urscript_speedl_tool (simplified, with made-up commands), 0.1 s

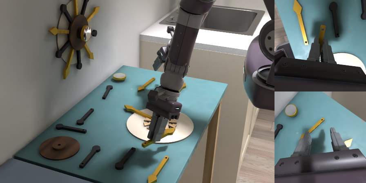R 109 626 1492, -30 76 57, 89 2 45, 52. L 60 659 1016, -27 92 -26, -69 0 73, 11. Base. Camera 1550, 1 45 89, 100 -1 0

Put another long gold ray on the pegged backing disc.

right: speedl(in_tool([0.000, 0.000, 0.000, 0.00, 0.00, 0.00]), a=5)
right: rq_move(115)
left: speedl(in_tool([-0.145, 0.059, -0.057, -0.29, -0.01, 0.65]), a=5)
left: rq_move(255)
set_base([0.000, 0.000, 0.00])
